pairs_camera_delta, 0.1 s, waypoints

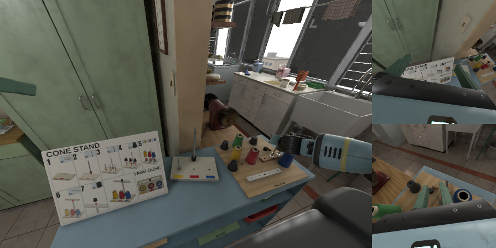R 512 96 682, 43 7 90, 86 29 -43, 28. L -340 -69 222, 9 -4 99, 99 13 -9, 110. Base. Head -17 34. Camera 601, 0 -83 -56

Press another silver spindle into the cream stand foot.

R: position x=+0 y=+9 z=+6 rotation rx=+0.0 ry=-0.2 rz=-0.1 | L: position x=+0 y=+0 z=+0 rotation rx=+0.2 ry=-0.2 rz=+0.0 | base forward=+0 left=+0 turn_left=+0.0 | head pan=+0.1 tilt=+0.0
